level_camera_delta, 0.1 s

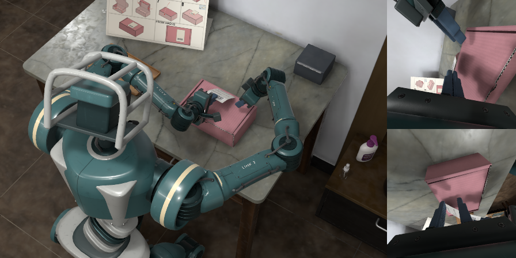R 148 1435 1135, -41 87 26, -57 -2 -82, 28. L 48 1413 1134, 49 43 76, -25 90 -35, 0. Base. Camera 1569, -1 82 58, 100 1 0

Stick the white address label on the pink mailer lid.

R500500500 L496521496
